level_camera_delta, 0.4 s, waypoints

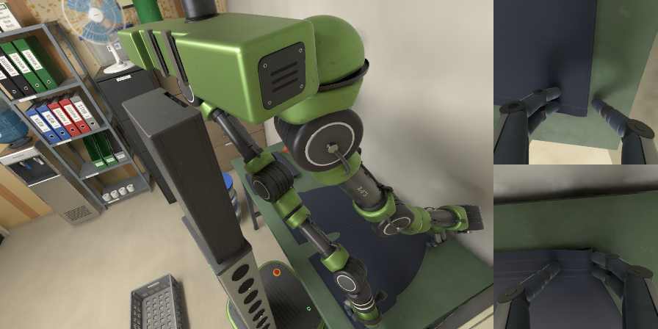R 560 917 515, 5 100 5, 40 2 -92, 46, tips 0 -33 145, 12 31 146, -12 30 146. L 211 917 239, 4 100 4, 41 3 -91, 46, tips 0 32 145, 12 -31 147, -12 -32 146. Base. Camera 935, -12 63 77, 98 18 0

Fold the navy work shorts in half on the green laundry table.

R498504505499499499488t500507500i500494500m500495500 L497503506500500499487t500492500i500507500m500506500 B500500500
